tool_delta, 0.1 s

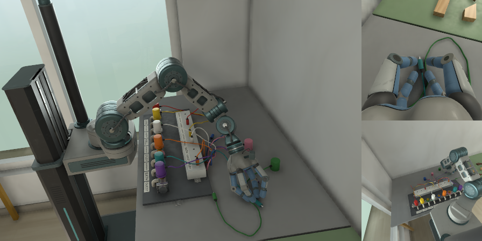R 181 763 721, 27 74 -62, -86 48 19, 33, tips 0 -27 157, 27 0 157, 0 24 156, -27 0 157. Base. Camera 782, -5 52 85, 100 10 0

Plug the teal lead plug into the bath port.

R498502501500500500506t500500500i500500500m500506502r499500500 B500500500
